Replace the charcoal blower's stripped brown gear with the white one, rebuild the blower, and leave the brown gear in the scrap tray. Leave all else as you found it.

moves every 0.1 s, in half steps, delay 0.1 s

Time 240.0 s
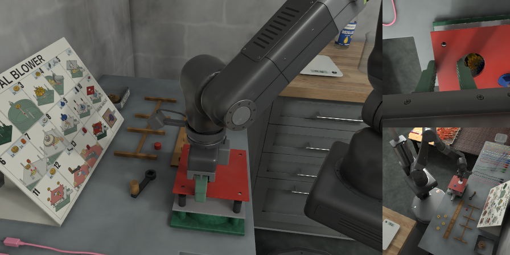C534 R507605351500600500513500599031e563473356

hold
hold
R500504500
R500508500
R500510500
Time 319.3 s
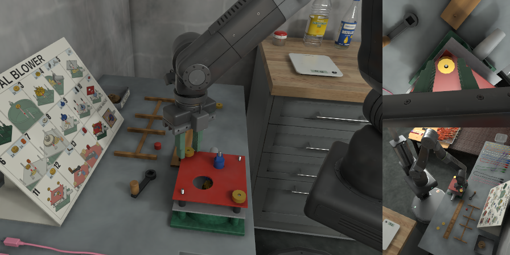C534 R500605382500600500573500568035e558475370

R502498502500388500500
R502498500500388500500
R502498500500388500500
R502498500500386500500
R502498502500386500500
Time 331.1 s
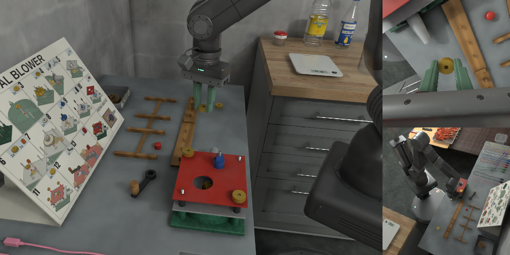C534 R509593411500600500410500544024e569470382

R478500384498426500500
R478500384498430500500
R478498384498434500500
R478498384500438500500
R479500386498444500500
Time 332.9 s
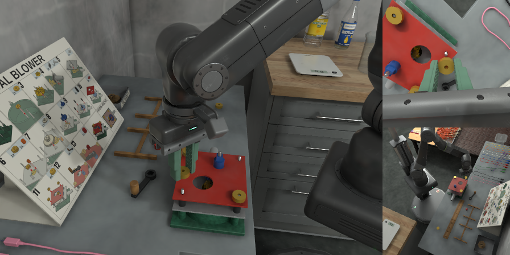C534 R497593352500600500420500439024e565472359

hold
R502516502
R502536502
R502544502
R502538502
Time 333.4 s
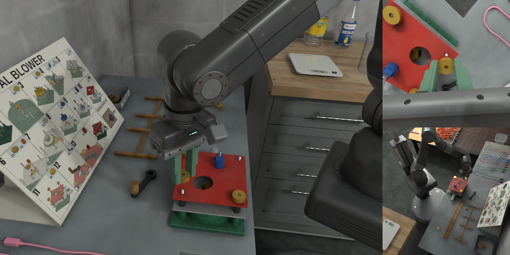C534 R497597352500600500420500439024e563473358

R502530502
R502520500
R502510500
hold
hold
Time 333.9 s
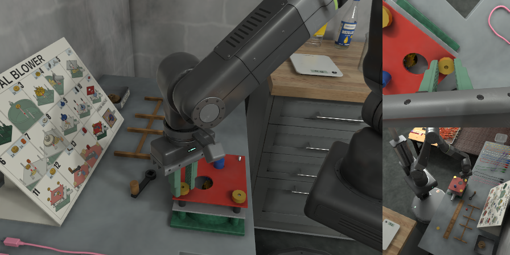C534 R497604352500600500420500439024e558476356

R502502502500548500500
R500502502500598502500
R500502502500616502500
R500502502500618500500
R500502502500618500500
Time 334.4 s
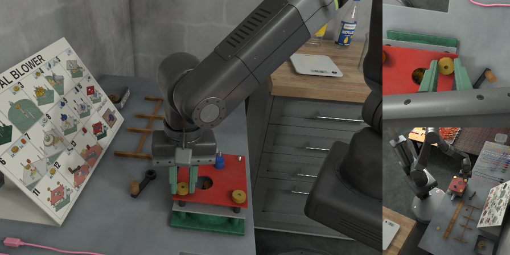C534 R497604352500600500400500502024e558476356

R500502502500618500500
R500502502500618500500
R500502502500618500500
R500502502500618500500
R500502502500618500500
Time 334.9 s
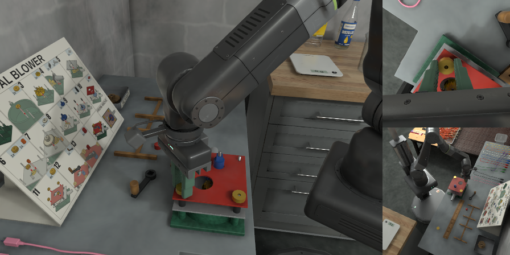C534 R497604352500600500456500590024e558476356

R500502502500618500500
R500502502500618500500
R500502502500618500500
R500502502500618500500
R502502502500618500500
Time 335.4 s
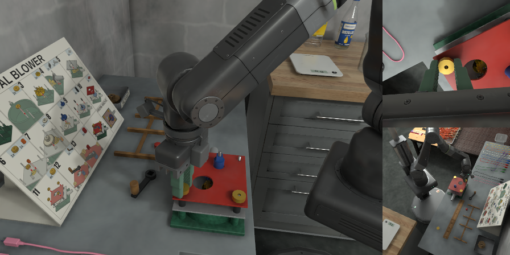C534 R497604352500600500560500580024e558476356

R502502502500618500500
R502502502502618500500
R502502502502618500500
R502502502500618500500
R502502502500618500500
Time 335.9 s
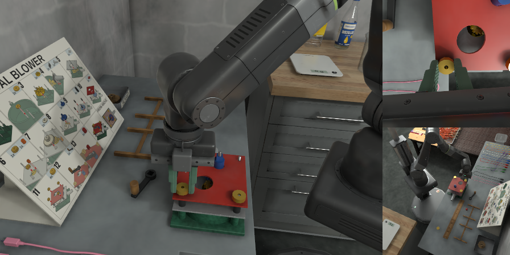C534 R497604352500600500599500484024e558476356

R502502502500618500500
R502502502500610500500
R502502502500570500500
R502502502500528500500
hold
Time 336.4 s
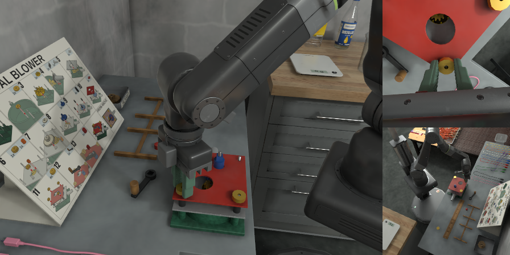C534 R497605352500600500553500415024e558476356

hold
R502502502500500500511
hold
hold
hold
R502500502500492500500
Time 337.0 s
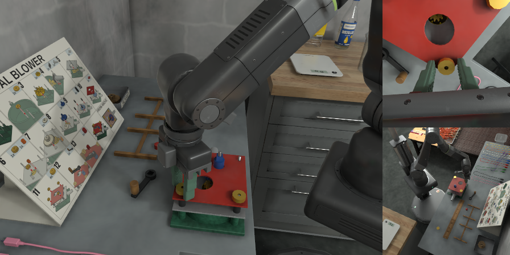C534 R497605352500600500552500415035e558476356

R500498500500452500500
R500498500500410500500
R500498500500392500500
R502498500500388500500
R502498502500388500500
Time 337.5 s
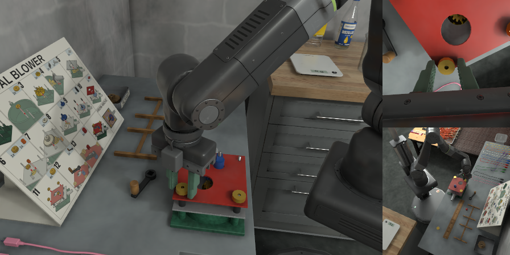C534 R497605352500600500589500455035e558476356

R502498502500388500500
R502500502500388500500
R502500500500386500500
R502498502500386500500
R502498502500388498500
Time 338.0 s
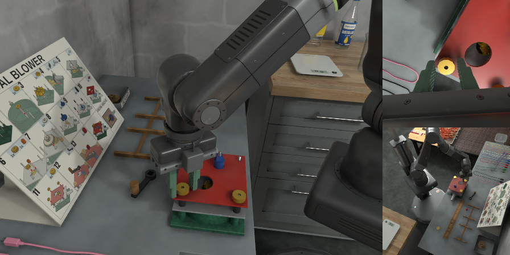C534 R497605352500600500583500555035e558476356

R502498502500388498500
R500498500500388500500
R500498500500388500500
R502498502500388500500
R502500502500386500500
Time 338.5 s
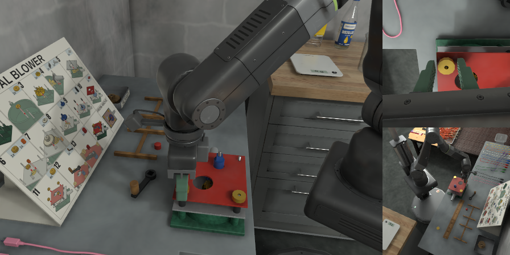C534 R497605352500600500493500600035e558476356

R502498502500386500500
R502498500500388500500
R502498500500388500500
R502500502500388500500
R502500502500388500500
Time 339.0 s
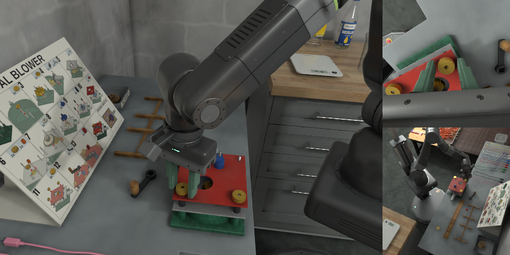C534 R497605352500600500410500543035e558476356

R502498502500388500500
R500498502500386500500
R500498502500386500500
R502498500500388500500
R502498500500388500500
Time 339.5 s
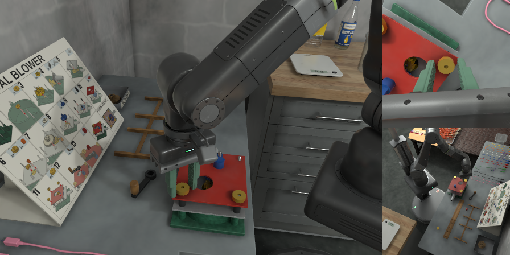C534 R497605352500600500419500442035e558476356

R502498502500394500500
R502500502500434500500
hold
R502498500500496500500
hold
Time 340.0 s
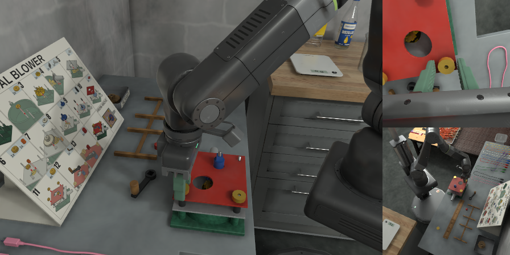C534 R497605352500600500476500403035e558476356

hold
R502500502500502500465
hold
hold
hold
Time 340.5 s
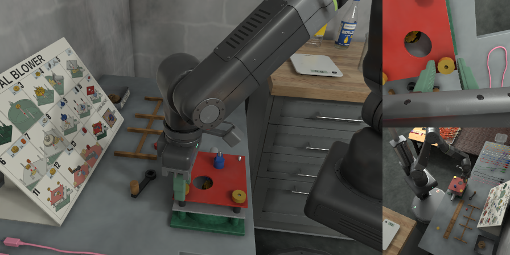C534 R497605352500600500476500403035e558476356

hold
hold
R500498502500508500500
R500498500500546500500
R500498500500588502500
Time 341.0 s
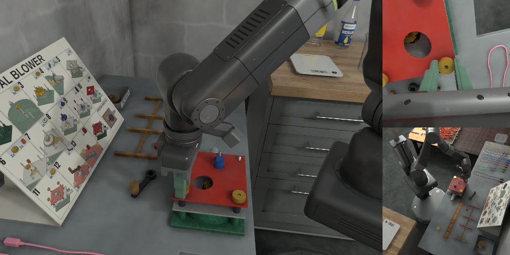C534 R497605352500600500470500405024e558476356

R502498500500608502500
R502498500500612500500
R502498500500614500500
R502498500500614502500
R502498500500612502500
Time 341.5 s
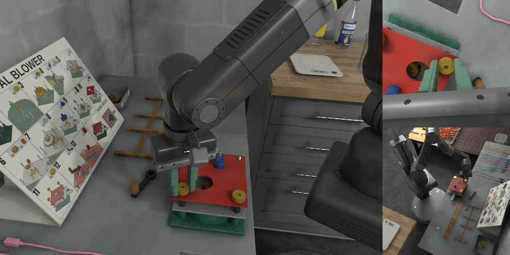C534 R497605352500600500403500475024e558476356

R502498500500612500500
R502498500500612500500
R502498500500614502500
R502498500500614502500
R502498500500612500500
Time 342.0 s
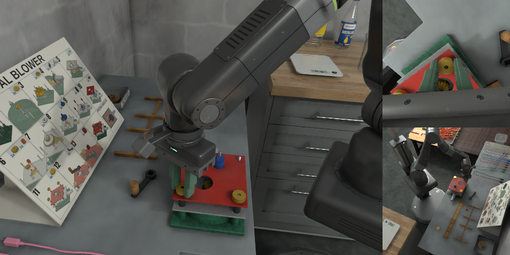C534 R497605352500600500431500572024e558476356

R502498500500612500500
R502498500500614502500
R502498500500614502500
R502498500500612500500
R502498500500612500500
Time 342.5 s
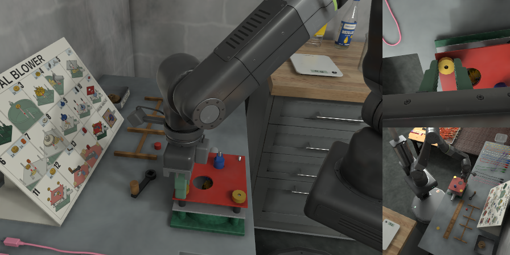C534 R497605352500600500529500596024e558476356

R502498500500612500500
R502498500500612500500
R502498500500614500500
R502498500500614500500
R502498500500612500500
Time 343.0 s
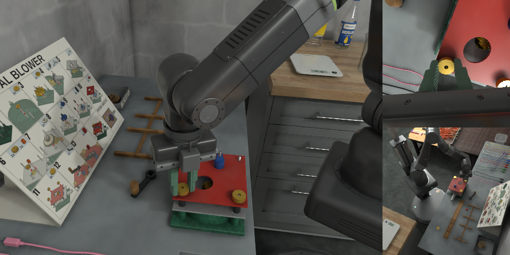C534 R497605352500600500598500522024e558476356

R502498500500612500500
R502498500500614500500
R502498500500614500500
R502498500500604500500
R502498500500566500500
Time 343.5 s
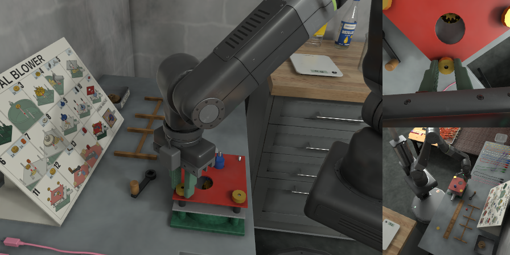C534 R497605352500600500568500426024e558476356

hold
hold
hold
R502498500500500500511
hold
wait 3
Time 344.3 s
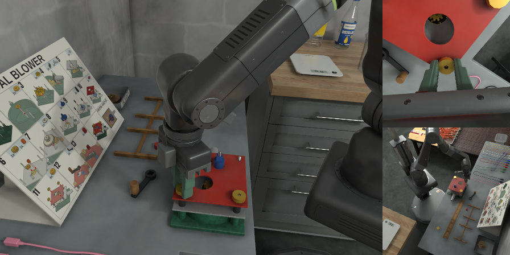C534 R497605352500600500552500414032e558476356

hold
R500498502500474500500
R500498502500430500500
R502500502500398500500
R502500502500388500500
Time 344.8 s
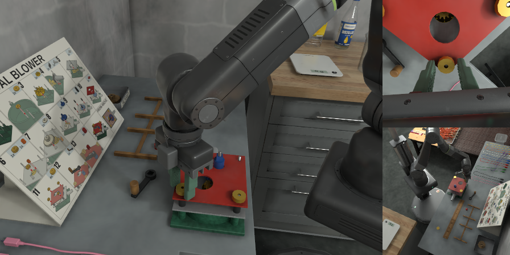C534 R497605352500600500571500429035e558476356

R502498502500388500500
R502498500500388500500
R502498500500386500500
R502500502500386500500
R502500502500388500500
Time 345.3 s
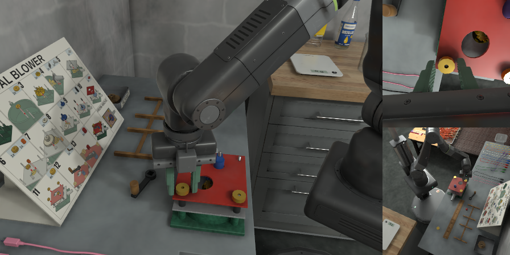C534 R497605352500600500596500527035e558476356

R502498502500388500500
R502498502500388500500
R500498502500388500500
R500500500500388498500
R502500500500386498500
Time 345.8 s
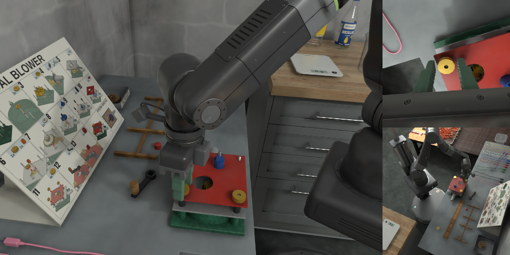C534 R497605352499600500524500597035e558476356

R502498502500386500500
R502498502500388500500
R502498502500388500500
R502500500500388500500
R502498500500388500500
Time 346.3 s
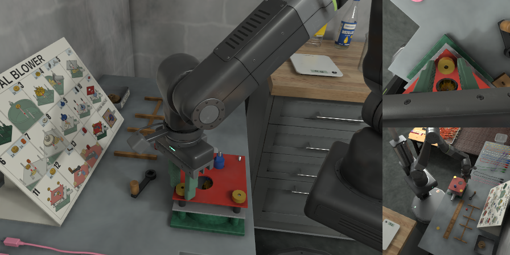C534 R497605352500600500427500569035e558476356

R502498502500386500500
R500498502500386500500
R502500502500388500500
R502500500500388500500
R502498500500388500500
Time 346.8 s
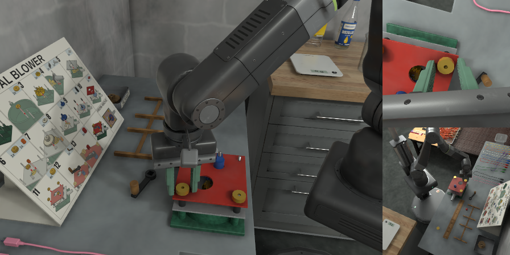C534 R497605352500600500405500470035e558476356

R502498502500388500500
R502498502500388500500
R500498502500412500500
R500498502500456500500
R502500502
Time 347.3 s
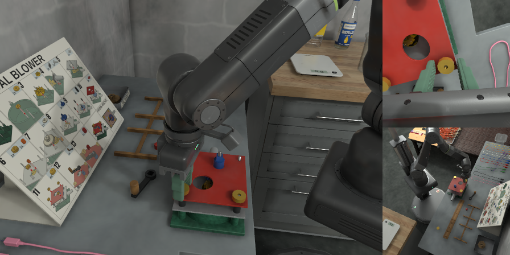C534 R497605352500600501472500404035e558476356

hold
hold
R502498500498500500465
hold
hold
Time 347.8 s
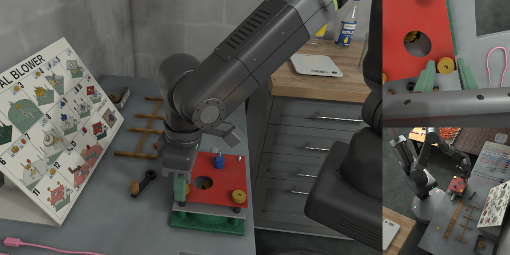C534 R497605352500600500477500403035e558476356

hold
hold
hold
R500498502500526500500
R500498502500570500500
R500498502500602500500
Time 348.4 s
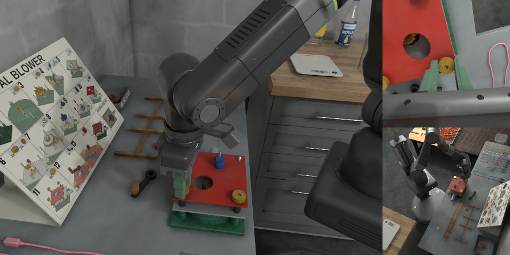C534 R497605352500600500463500407024e558476356

R502498502500612500500
R502498502500614500500
R502498502500614500500
R502498502500612500500
R502500502500612500500
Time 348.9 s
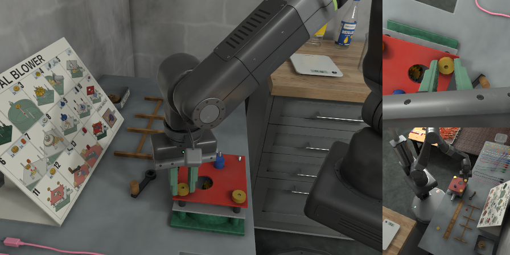C534 R497605352500600500401500485024e558476356

R502500502500614500500
R502498502500614500500
R502498502500612500500
R502498502500612500500
R502498502500612500500
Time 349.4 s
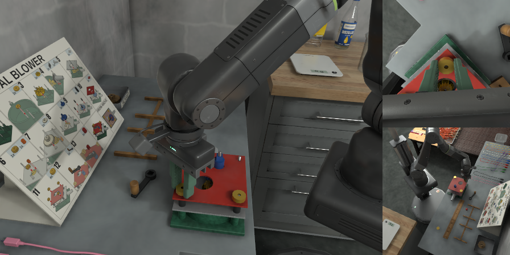C534 R497605352500600500438500579024e558476356

R502500502500612500500
R502500502500614500500
R502498502500614500500
R502498502500612500500
R502498502500612500500
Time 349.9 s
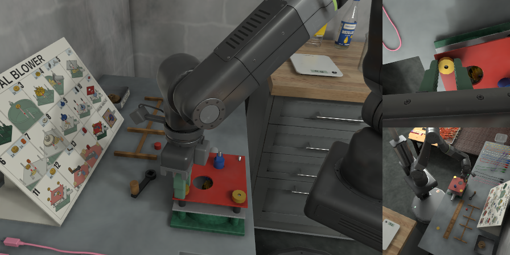C534 R497605352500600500538500592024e558476356

R502498502500614500500
R502500502500614500500
R502498502500612500500
R502498502500612500500
R502498502500612500500
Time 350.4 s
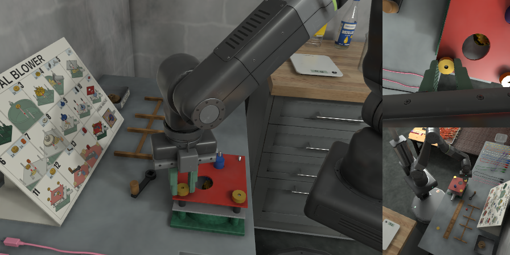C534 R497605352500600500599500512024e558476356

R502498502500614500500
R502498502500614500500
R502500502500612500500
R502498502500588500500
R502498502500544500500
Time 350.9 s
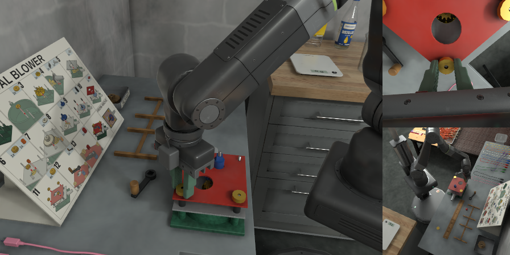C534 R497605352500600500561500421024e558476356

hold
hold
R502498502500498500511
hold
hold
hold
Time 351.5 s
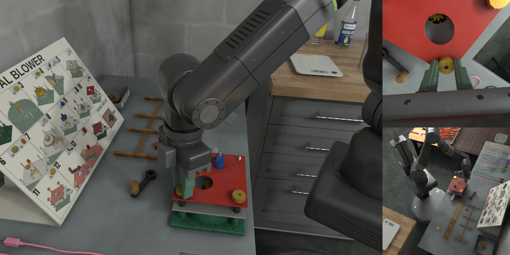C534 R497605352500600500552500415032e558476356

R500500500500492500500
R500500500500454500500
R502500500500412500500
R502498500500392500500
R502498502500388500500
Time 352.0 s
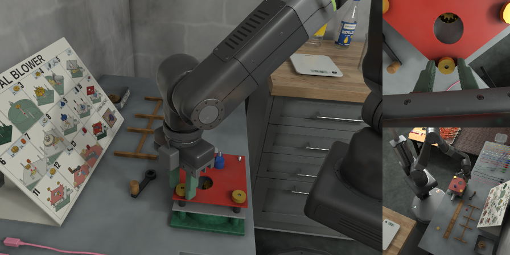C534 R497605352500600500578500437035e558476356

R502498502500386500500
R502498502500386500500
R502498500500388500500
R502500502500388500500
R500500502500388500500
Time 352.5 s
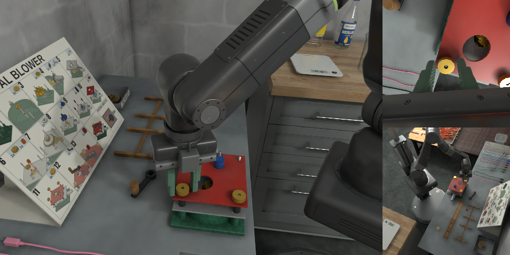C534 R497605352500600500593500537035e558476356

R500498502500388500500
R502498500500388500500
R502500502500386498500
R502500502500386498500
R502498502500388500500
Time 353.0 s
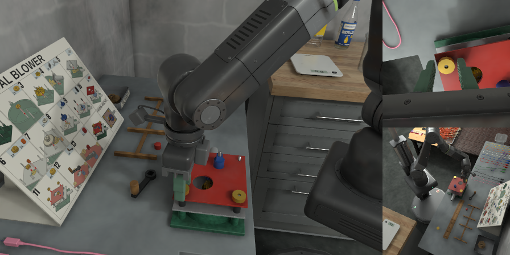C534 R497605352500600500514500599035e558476356

R502498500500388500500
R502498500500388500500
R500500500500388500500
R502498502500388500500
R502498502500386500500
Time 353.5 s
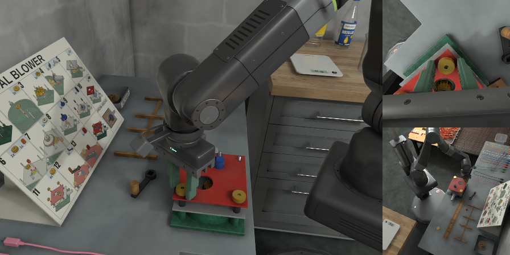C534 R497605352500600500421500561035e558476356

R502498502500386500500
R502500502500388500500
R502500502500388500500
R502498500500388500500
R500498500500388500500
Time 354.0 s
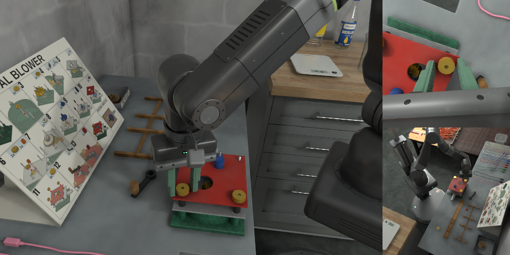C534 R497605352500600500408500461035e558476356

R500498502500388500500
R502500502500394500500
R502498502498434500500
R502498500498476500500
hold
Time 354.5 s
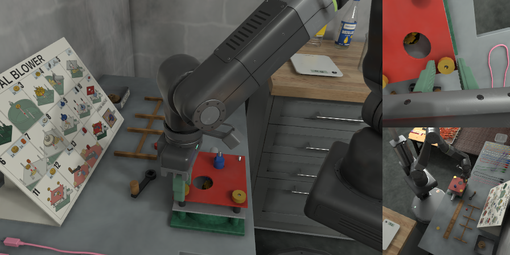C534 R497605352500600500475500403035e558476356

hold
R502500502500500500465
hold
hold
hold
hold
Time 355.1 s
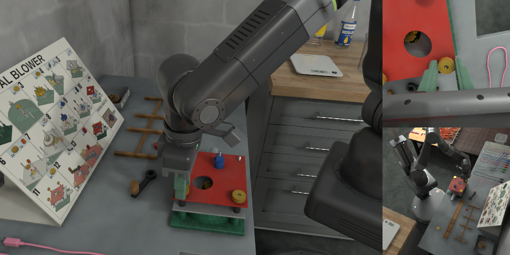C534 R497605352500600500477500403024e558476356

hold
R502498502500508500500
R502498500500548500500
R502498500500590500500
R502498500500608500500
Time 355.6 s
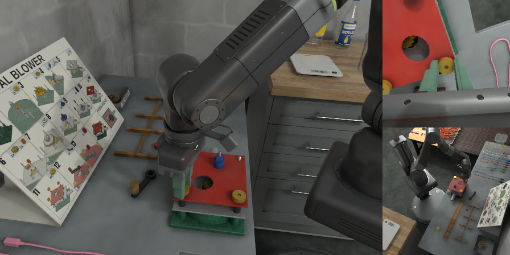C534 R497605352500600500454500411024e558476356

R502498500500612500500
R502498500500614500500
R502498500500612500500
R502498500500612500500
R502498500500614500500
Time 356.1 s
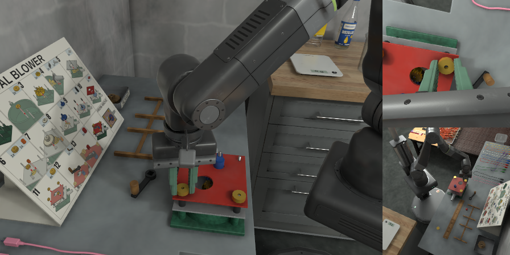C534 R497605352500600500400500495024e558476356

R502498500500614500500
R502498500500612500500
R502498500500612500500
R502498500500612500500
R502498500500612500500
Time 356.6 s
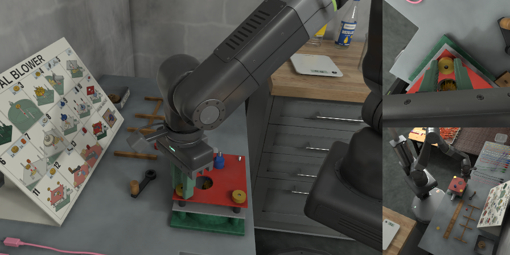C534 R497605352500600500447500585024e558476356

R502498500500614500500
R502498500500614500500
R502498500500612500500
R502498500500612500500
R502498500500614500500
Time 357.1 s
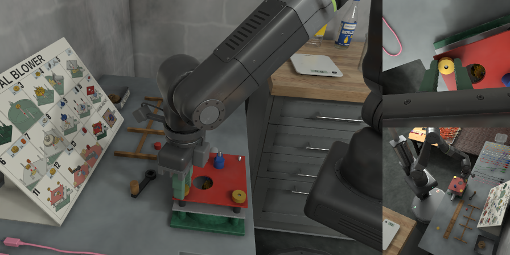C534 R497605352500600500548500588024e558476356

R502498500500614500500
R502498500500612500500
R502498500500612500500
R502498500500612500500
R502498500500612500500
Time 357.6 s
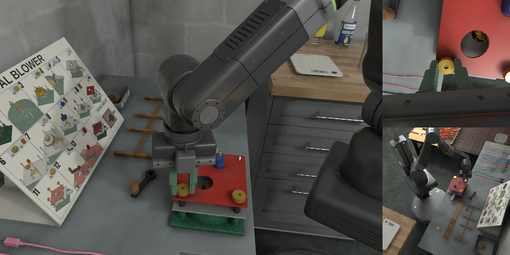C534 R497605352500600500600500502024e558476356

R502498500500614500500
R502498500500614500500
R502498500500606500500
R502498500500566500500
hold
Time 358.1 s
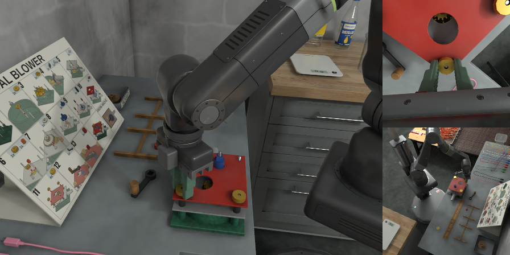C534 R497605352500600500556500417024e558476356

hold
R502498500500500500500
hold
hold
R502498500500498500511
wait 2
